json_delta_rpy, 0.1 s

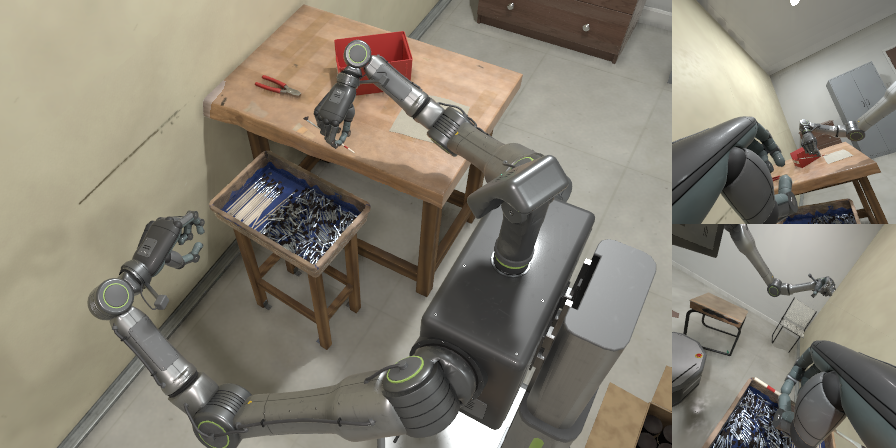R 652 -361 343, -8 19 -98, 7 98 19, 0, tips 21 47 128, 22 64 130, 8 53 76, -12 50 68, -26 49 62. L 683 151 497, -13 -72 -68, -22 69 -69, 6, tips 21 -39 129, 21 -73 130, 7 -52 89, -12 -48 79, -26 -47 71. Camera -52 648 1601, 36 -49 -80, -85 -53 -6

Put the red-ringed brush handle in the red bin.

{"right": {"position": {"x": -5.2, "y": 20.4, "z": 10.7}, "rotation": {"roll": 1.8, "pitch": 1.1, "yaw": 0.9}}, "left": {"position": {"x": 0.4, "y": -5.3, "z": 5.6}, "rotation": {"roll": -0.4, "pitch": 0.9, "yaw": -0.2}}}
